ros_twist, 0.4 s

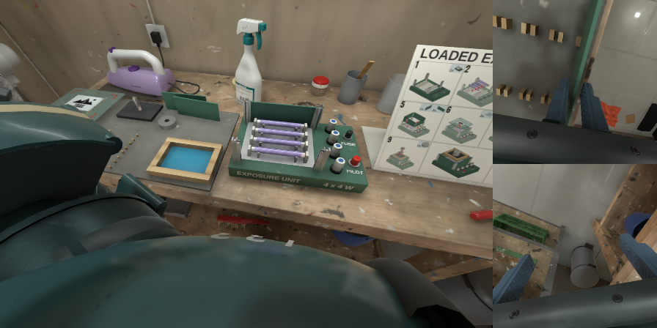R 290 -366 162, 1 -1 -100, 49 87 0, 110. L 46 780 64, 0 0 -100, -91 -41 0, 16. Base. Head 36 50. Camera 91 45 430, 52 38 -77, 59 -81 0

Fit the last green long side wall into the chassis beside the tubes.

right_twist: {linear: {x: 0.000, y: 0.000, z: 0.000}, angular: {x: 0.00, y: 0.00, z: 0.00}}
right_gripper: {position: 0.110}
left_twist: {linear: {x: 0.000, y: 0.000, z: -0.001}, angular: {x: 0.00, y: 0.00, z: 0.00}}
left_gripper: {position: 0.000}
cmd_vel: {linear: {x: 0.000, y: 0.000}, angular: {z: 0.000}}
head: {pan: 0.00, tilt: 0.00}
